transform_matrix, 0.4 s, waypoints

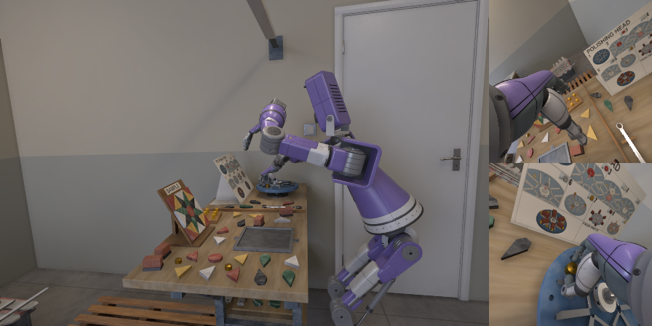R 475 -358 71, -1 -1 -100, 93 -38 -1, 18, tips 16 24 106, 17 70 108, 7 44 70, -10 41 61. L 478 -79 343, 0 0 -100, -100 0 0, 96, tips 15 12 123, 21 -106 124, 4 -106 125, -13 -107 122. Base. Camera 228 1347 480, 22 -96 -15, -98 -21 -5
right matrix: 0.378 0.926 -0.013 0.475 0.926 -0.378 -0.006 -0.358 -0.010 -0.010 -1.000 0.071; gripper: 0.018; thumb: 0.016 0.024 0.106; index: 0.017 0.070 0.108; middle: 0.007 0.044 0.070; ring: -0.010 0.041 0.061
left matrix: 0.000 -1.000 0.000 0.478 -1.000 0.000 -0.002 -0.079 0.002 0.000 -1.000 0.343; gripper: 0.096; thumb: 0.015 0.012 0.123; index: 0.021 -0.106 0.124; middle: 0.004 -0.106 0.125; ring: -0.013 -0.107 0.122
base: 0.000 0.000 0.000

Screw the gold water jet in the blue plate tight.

right matrix: -0.353 0.936 -0.002 0.477 0.936 0.353 0.000 -0.358 0.000 -0.002 -1.000 0.072; middle: 0.007 0.044 0.073; ring: -0.010 0.040 0.065
left matrix: 0.000 -1.000 0.000 0.479 -1.000 0.000 -0.001 -0.079 0.001 0.000 -1.000 0.343
